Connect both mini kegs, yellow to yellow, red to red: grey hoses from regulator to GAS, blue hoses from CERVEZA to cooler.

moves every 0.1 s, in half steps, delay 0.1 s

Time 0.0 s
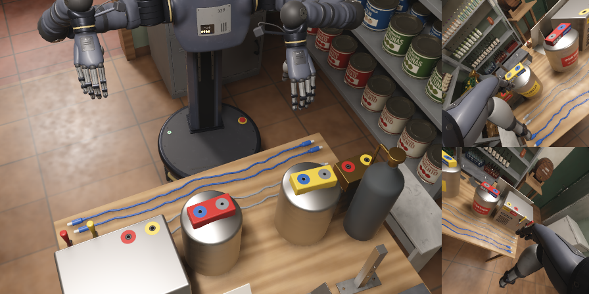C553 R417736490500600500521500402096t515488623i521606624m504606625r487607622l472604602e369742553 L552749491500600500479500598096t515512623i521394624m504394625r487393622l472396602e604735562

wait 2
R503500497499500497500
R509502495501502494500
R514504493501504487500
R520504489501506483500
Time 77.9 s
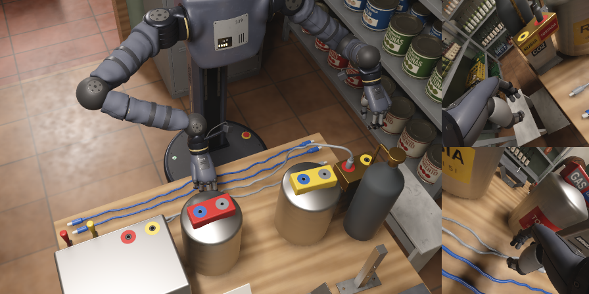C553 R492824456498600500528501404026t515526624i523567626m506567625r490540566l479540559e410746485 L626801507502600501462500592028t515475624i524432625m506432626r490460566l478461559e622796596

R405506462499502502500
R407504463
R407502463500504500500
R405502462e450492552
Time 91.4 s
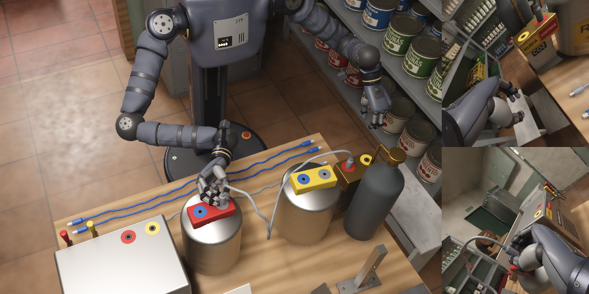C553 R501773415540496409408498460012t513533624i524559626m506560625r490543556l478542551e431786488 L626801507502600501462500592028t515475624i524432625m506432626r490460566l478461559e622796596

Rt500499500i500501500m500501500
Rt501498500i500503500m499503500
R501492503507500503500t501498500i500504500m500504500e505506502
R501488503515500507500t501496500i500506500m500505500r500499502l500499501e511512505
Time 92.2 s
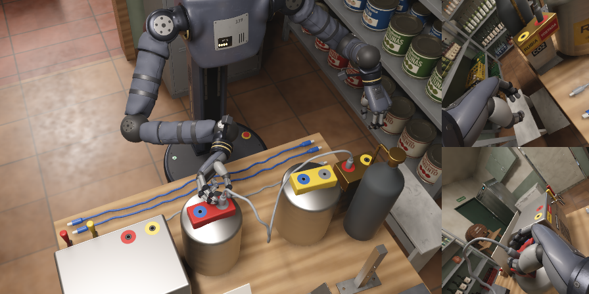C553 R501770415540515410409498459024t514527624i524566626m506566625r490542558l478541553e434791490 L626801507502600501462500592028t515475624i524432625m506432626r490460566l478461559e622796596

R503482499531500514500
R501484498533500515500r500499504l501499504
R502484496533500515500
R502484496531502514500
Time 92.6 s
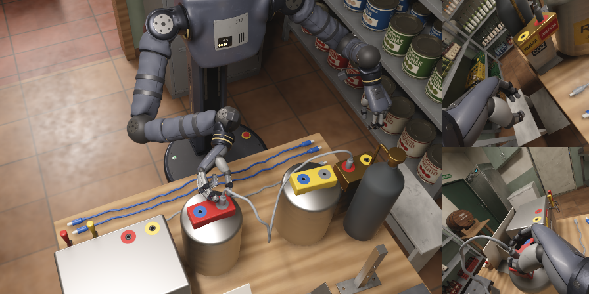C553 R502767415537540416409499459023t515528624i524566626m506566625r490540565l479539559e440787487 L626801507502600501462500592028t515475624i524432625m506432626r490460566l478461559e622796596

R503486497531500514500
R502488496531500514500e526460477
R504490495531500514500e515444472
R506492496531500514500e490408463
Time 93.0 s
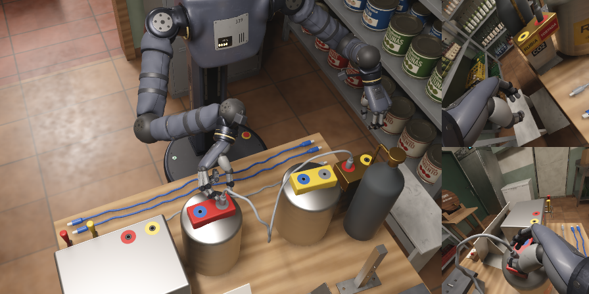C553 R502765414532562428409499459023t515528624i524566626m506566625r490540566l479539560e447780482 L626801507502600501462500592028t515475624i524432625m506432626r490460566l478461559e622796596

R501494498526500511500e472390465
R495496498521500507500e472410479
R496500498514500504500
R498500499507500503500e497480497
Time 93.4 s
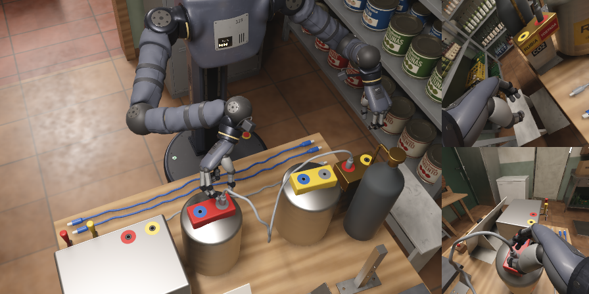C553 R502765414526577442409500459023t515528624i524566626m506566625r490540566l479539560e443760475 L626801507502600501462500592028t515475624i524432625m506432626r490460566l478461559e622796596

R500500500504500502500
hold
hold
R498504504t500504500i500495500m500496500
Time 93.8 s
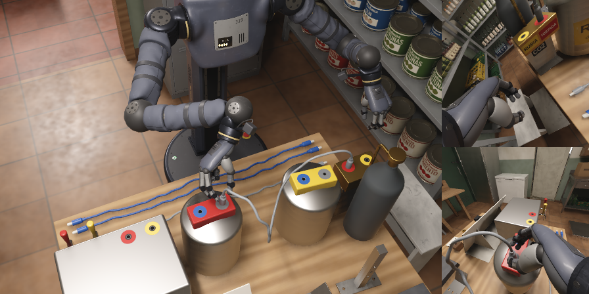C553 R502765414525579445409500459023t515528624i524566626m506566625r490540566l479539560e443758475 L626801507502600501462500592028t515475624i524432625m506432626r490460566l478461559e622796596

R499506506t500505500i500494500m500495500e496498500
R498504505t500505500i500494500m500495500e494494499
R499500502t500505500i500494500m500495500
Rt500504500i500494500m500495500
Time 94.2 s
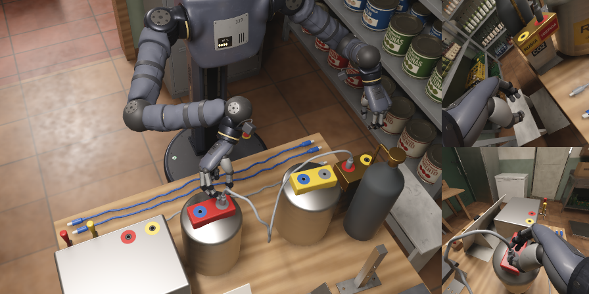C553 R502766415525579444409500459014t515532624i524561626m506561625r490540566l479539560e442757475 L626801507502600501462500592028t515475624i524432625m506432626r490460566l478461559e622796596

Rt500504500m500495500
Rt500505500i500500499m500495500
Rt500503500m500495500
Rt501508497i499493498m500496498
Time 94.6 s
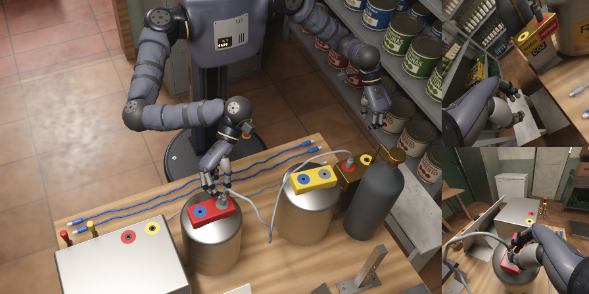C553 R502765415525579444409500459005t515536625i524557626m506556626r490540566l479539560e442757475 L625801507502600501462500592028t515475624i524432625m506432626r490460566l478461559e622796596

Rr500501499l500501499
Rm500496497r500501498l500501498
Rt501505499
Rt501505499i498494498m500498499r500500498l500500498
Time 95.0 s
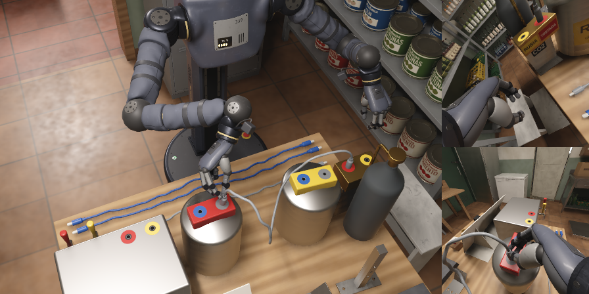C553 R501765415525579444409500459000t515541623i524555626m506552624r490541564l479540558e442757475 L625801507502600501462500592028t515475624i524432625m506432626r490460566l478461559e622796596

Rt501506498i498493498
Rt501507498m500497499
Rt502508497i498492497r500500499
Rt501504499i499493498m500498500
Rt501503499i499494498m500499500
R502502501t501502499
R499498506t501498500i499498499m500503500r500500501l500500501e489484500
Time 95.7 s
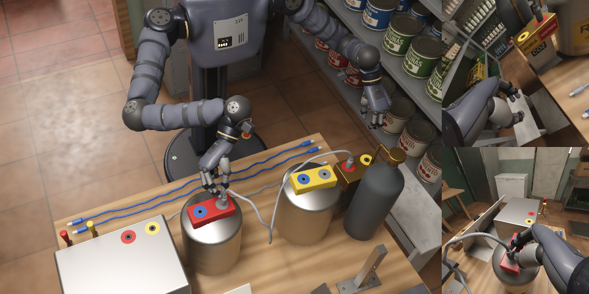C553 R501765415525579444409500459000t515543623i524555626m506552624r490541562l478540557e442757475 L625801507502600501462500592028t515475624i524432625m506432626r490460566l478461559e622796596

R496496514t500491501i500506500m500510501r500500502l500500502e478470499
R495496511t500486501i501513500m500514501e480476500
R498498505t500487501i500512500m500512501r500500502l500500502
Rr500500502
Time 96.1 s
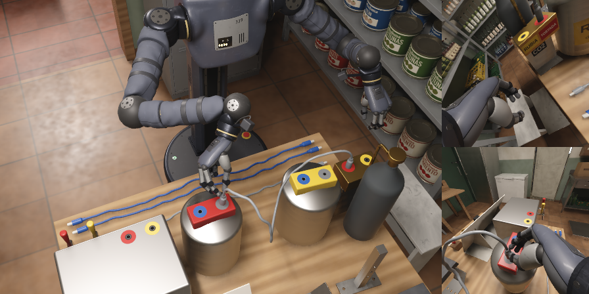C553 R501765417525579444409500459011t515535624i524560626m506561625r490541564l478539558e439753474 L626801507502600501462500592028t515475624i524432625m506432626r490460566l478461559e622796596

Ri499502500
hold
hold
R499500502
hold
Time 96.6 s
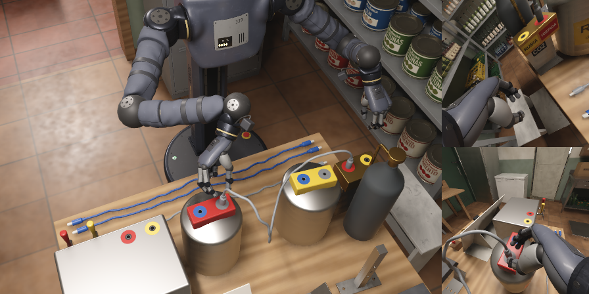C553 R501765417525579445409500459025t515527624i523567626m506567626r490540566l478539559e439753474 L626801507502600501462500592028t515475624i524432625m506432626r490460566l478461559e622796596

hold
hold
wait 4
R502502495
R506502487
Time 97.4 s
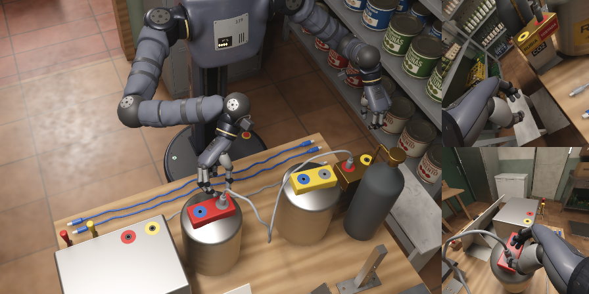C553 R501765417525579444409500459025t515527624i523567626m506567626r490540566l478539559e439753475 L626801507502600501462500592028t515475624i524432625m506432626r490460566l478461559e622796596

R507504485
R506502487
R503502493
hold
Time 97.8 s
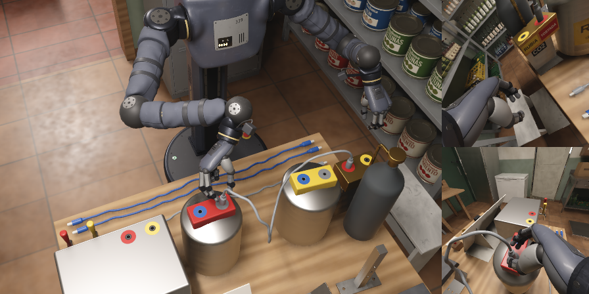C553 R502765414525579445409500459025t515527624i523567626m506567626r490540566l478539559e441753474 L626801507502600501462500592028t515475624i524432625m506432626r490460566l478461559e622796596

hold
R505500498t500504500i500495499m500495499
R509500495t500505500i500494499
Rt500505500i500494500m500495500
Rt500504500i500496500m500501500
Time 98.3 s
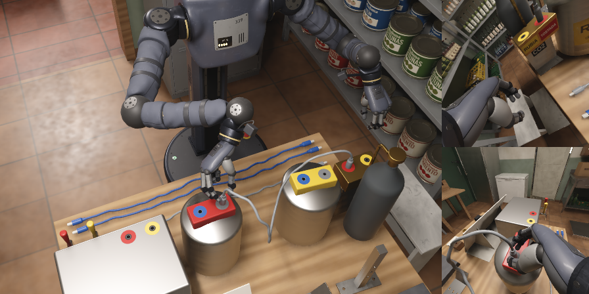C553 R503766414525579445409500459019t515530624i523563625m506564625r490540566l478539559e442753474 L626801507502600501462500592028t515475624i524432625m506432626r490460566l478461559e622796596

Rt500504500i500496500m500501500
Rt500504500i500495500
Rt500504500i500499500
Rt500504500i500501500
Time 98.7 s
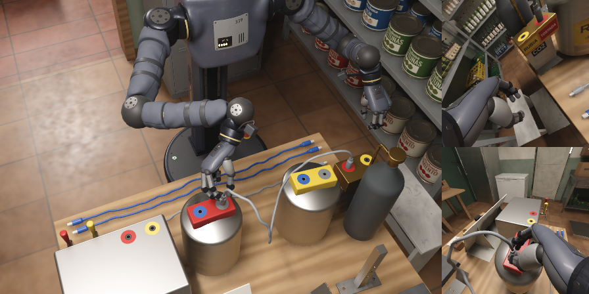C553 R503766414525579444409500459013t515534624i524559625m506564625r490540566l478539559e442753474 L626801507502600501462500592028t515475624i524432625m506432626r490460566l478461559e622796596

Rt500504500
R500500500t500504500
Rt501516494i498490497m500491497r500500499l501500499
Rt504533482i497480492m499482492r500500497l501500497
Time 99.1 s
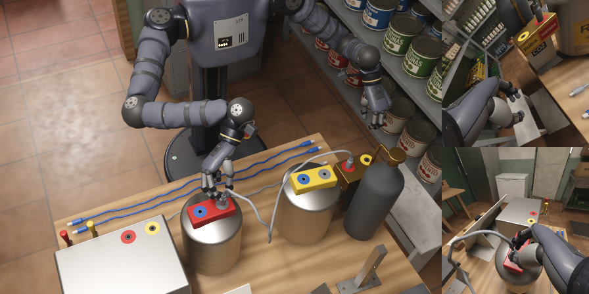C553 R503766414525579444409500459009t516538625i524560626m506565625r490540566l478539559e442753474 L626801507502600501462500592028t515475624i524432625m506432626r490460566l478461559e622796596

Rt507544470i495474487m499475487
Rt507544469i495475487r500500497
Rt507542470i494477488r500500497l500500498
Rt508541471l501500498
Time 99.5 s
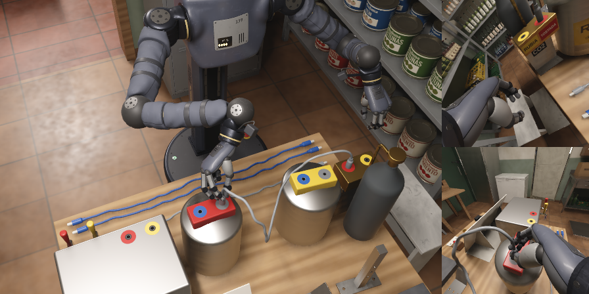C553 R503765413525579444409500459001t514543623i524554624m503564625r491540563l479540557e442753474 L625801507502600501462500592028t515475624i524432625m506432626r490460566l478461559e622796596

Rr500500497l501501498
Rr499500497l500501498
hold
R504504500r500501497l500500498
R504510500
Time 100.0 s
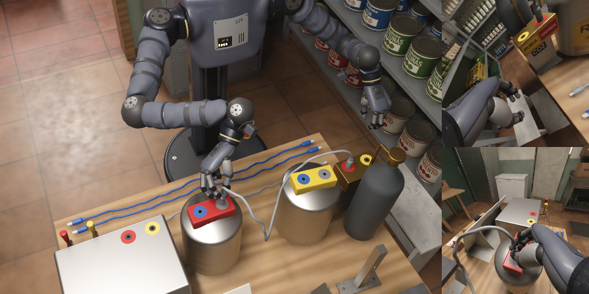C553 R503765413525579444409499459000t514544622i523555624m501564625r490540559l479541553e442753474 L625801507502600501462500592028t515475624i524432625m506432626r490460566l478461559e622796596

R505520498l500501498
R506528496
R509534495r499501499
R509542495
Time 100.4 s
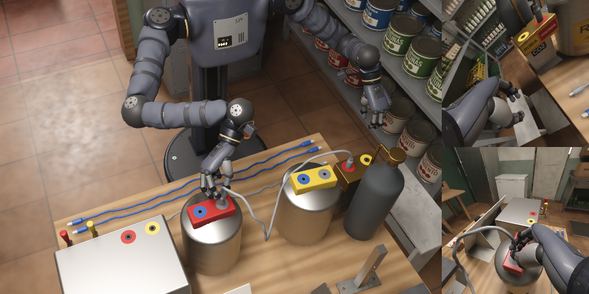C553 R503766414525579443409499459000t514544622i523555624m501564625r491541557l478541551e442753474 L625800507502600501462500592028t515475624i524432625m506432626r490460566l478461559e622796596

R507546494
R508546493
hold
hold
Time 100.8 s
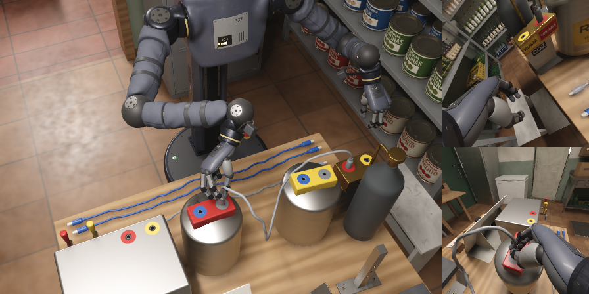C553 R503767414525578442409499459000t516545622i523555624m502565624r490542556l478542551e442754474 L625800508502600501462500592028t515475624i524432625m506432626r490460566l478461559e622796596

R508554493
R510562493
R508556493
Rt501536474r500501500
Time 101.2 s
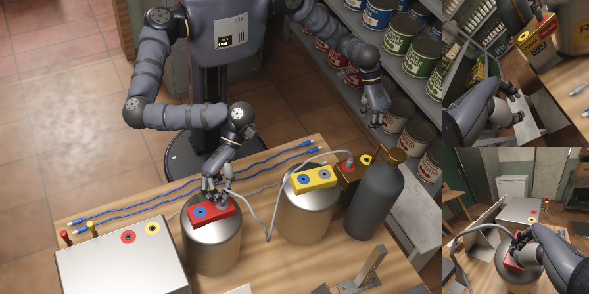C553 R503769413524578442409498459000t522548621i523555624m501565624r490542556l478542551e442755474 L626801507502600501462500592028t515475624i524432625m506432626r490460566l478461559e622796596

hold
hold
hold
Ri495476488
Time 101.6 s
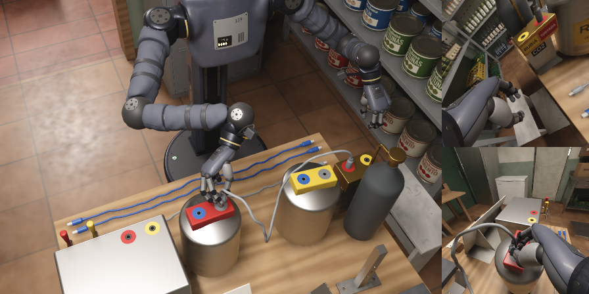C553 R503769413524578442409498459000t522549620i523556625m502566624r490543556l478542551e442756474 L625801507503600501462500592028t515475624i524432625m506432626r490460566l478461559e622796596

hold
Rt500534475
Rm503472488
hold
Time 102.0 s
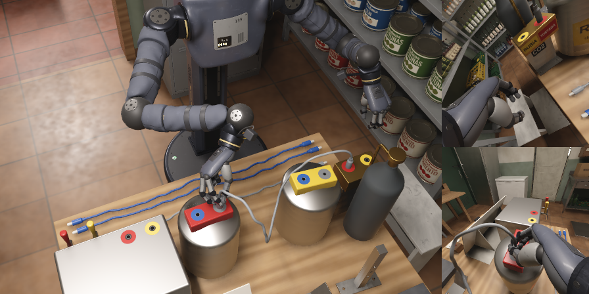C553 R502769412524578442409498460000t524550620i526557625m502567625r490543556l478542551e442756474 L625801507503600501462500592028t515475624i524432625m506432626r490460566l478461559e622796596

hold
hold
hold
hold
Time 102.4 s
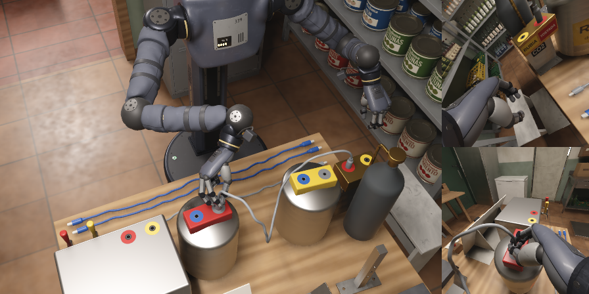C553 R502770412524578442408498460000t525551620i527558626m505569625r490543556l478542551e442756474 L625800507503600501462500592028t515475624i524432625m506432626r490460566l478461559e622796596

hold
hold
hold
hold
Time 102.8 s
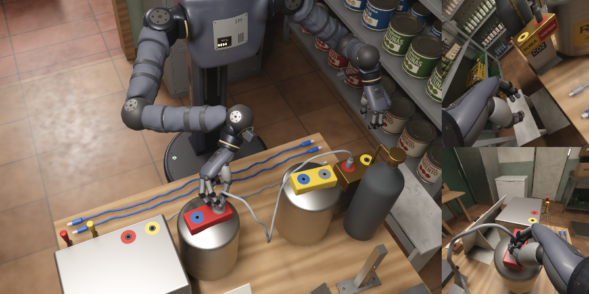C553 R502770411524578442409498460000t525551620i527558626m505569625r490543556l478542551e442756474 L625801507503600501462500592028t515475624i524432625m506432626r490460566l478461559e622796596

hold
hold
hold
hold
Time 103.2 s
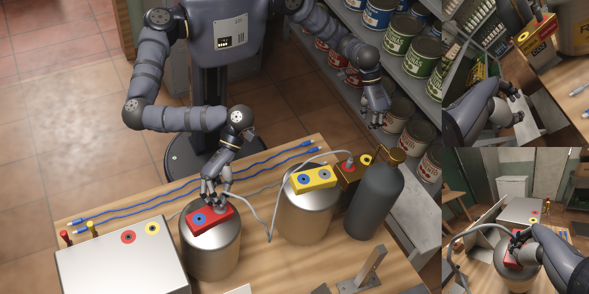C553 R503770411524578442409498459000t526551619i527558626m505569625r490543556l478542551e442756474 L625801507502600501462500592028t515475624i524432625m506432626r490460566l478461559e622796596

hold
hold
R498538514 L498500499
L496498498
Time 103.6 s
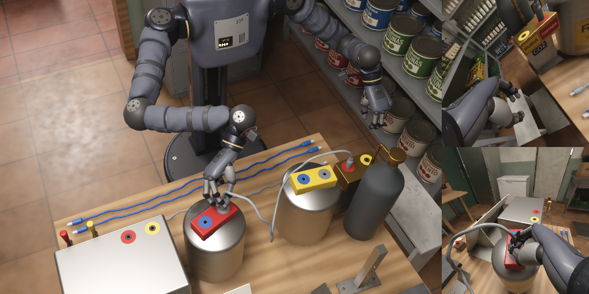C553 R505770411525577442409498458000t526551619i527558626m506569626r490543556l478542551e443756474 L626801507502600501462500592028t515475624i524432625m506432626r490460566l478461559e622796596

hold
hold
hold
R491540511
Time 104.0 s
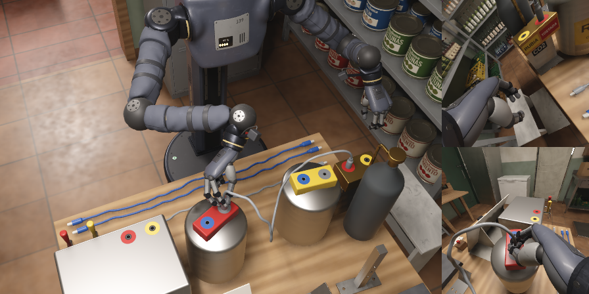C553 R506770412526577442410498457000t526551620i527558626m506569626r490543556l478542551e443756474 L626801507502600501462500592028t515475624i524432625m506432626r490460566l478461559e622796596

hold
hold
hold
hold
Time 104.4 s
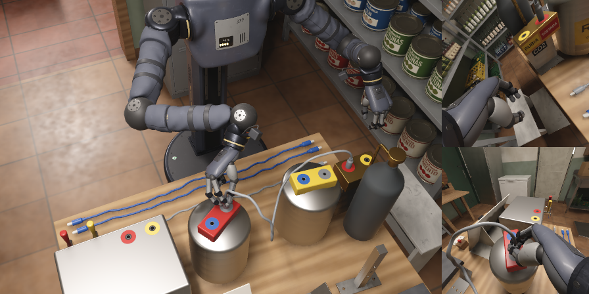C553 R507770412526577442410498457000t526550620i526557626m506567626r490543556l478542551e443756474 L626801507502600501462500592028t515475624i524432625m506432626r490460566l478461559e622796596

Rm499472486
Rt496534475m499475488
Rm499477489
R485526504 L496498500
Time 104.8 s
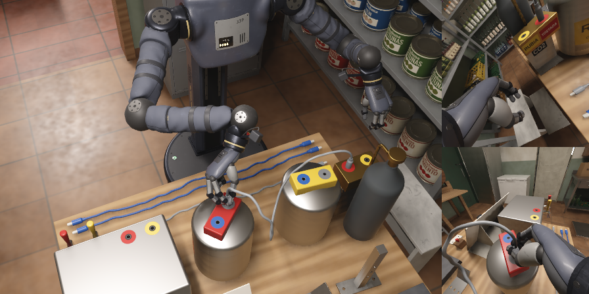C553 R506771413525578443410498457000t529549620i523552624m506559623r490543556l478542551e443756474 L626801507502600501462500592028t515475624i524432625m506432626r490460566l478461559e622796596

Rm499480490 L496498500
hold
hold
hold
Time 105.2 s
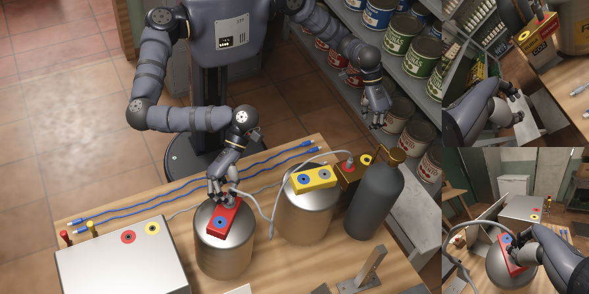C553 R507772413525579443409498458000t530549620i523552624m505559622r490543556l478542551e444756474 L626801507502600501462500592028t515475624i524432625m506432626r490460566l478461559e622796596

Rt493535476
hold
hold
hold
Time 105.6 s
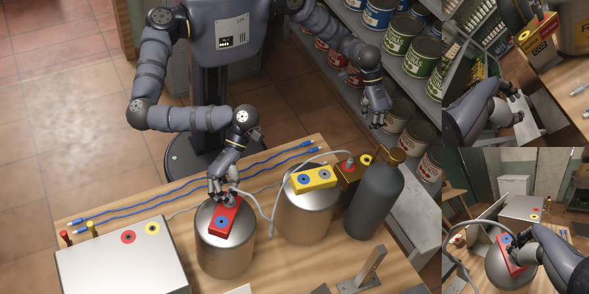C553 R507772413525579443409498458000t530549619i523552624m505559622r490543556l478542551e444756474 L626801507502600501462500592028t515475624i524432625m506432626r490460566l478461559e622796596

hold
hold
hold
hold
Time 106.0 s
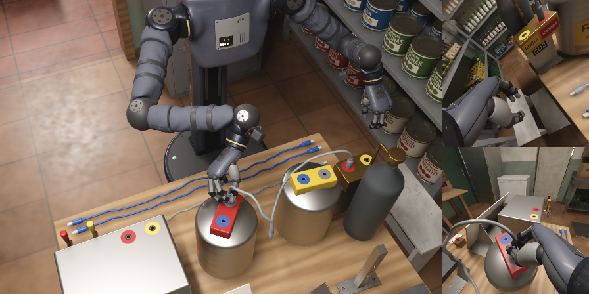C553 R507772414525579443410497457000t530549619i523551624m505558622r490543556l478542551e444757474 L626801507502600501462500592028t515475624i524432625m506432626r490460566l478461559e622796596

hold
hold
hold
Rm500482491
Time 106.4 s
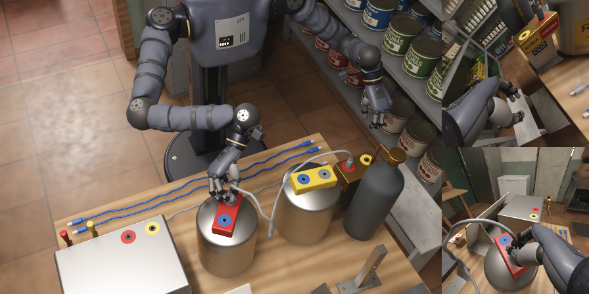C553 R507772414524579443410497457000t531548620i523550623m505557622r490543556l478542551e444757474 L626801508502600501462500592028t515475624i524432625m506432626r490460566l478461559e622796596

hold
Rm500487494
hold
hold
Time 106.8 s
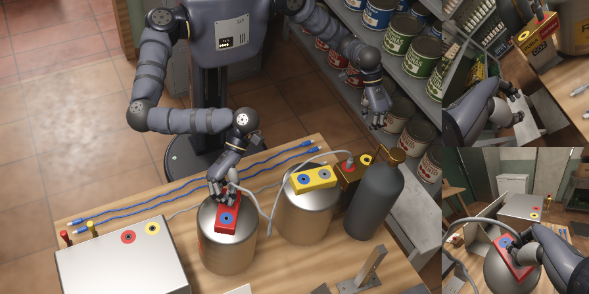C553 R507774413524580444409498458000t531550619i522550623m505548618r490543556l478542551e444757474 L626801507502600501462500592028t515475624i524432625m506432626r490460566l478461559e622796596

Ri496482490
hold
hold
hold
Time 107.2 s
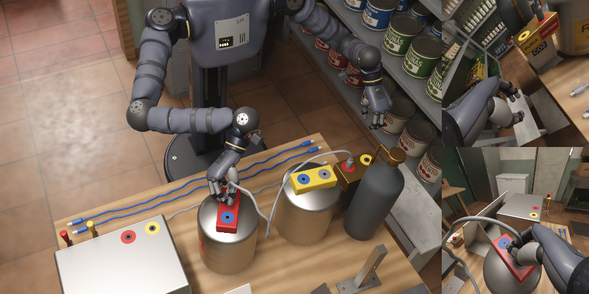C553 R507774413524580444409498459000t531551619i522550623m506546617r490543556l478542551e444757474 L626801507502600501462500592028t515475624i524432625m506432626r490460566l478461559e622796596

Ri496481490
Rt492533477
Ri496480489m500496498
hold
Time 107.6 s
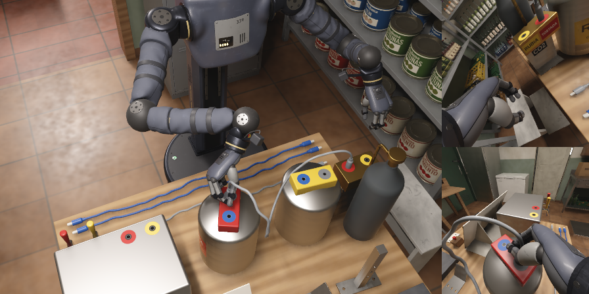C553 R507774413524580444409499459000t531552618i522550623m505543616r490543556l478542551e444757474 L626801507502600501462500592028t515475624i524432625m506432626r490460566l478461559e622796596

hold
hold
Rm500498499
hold
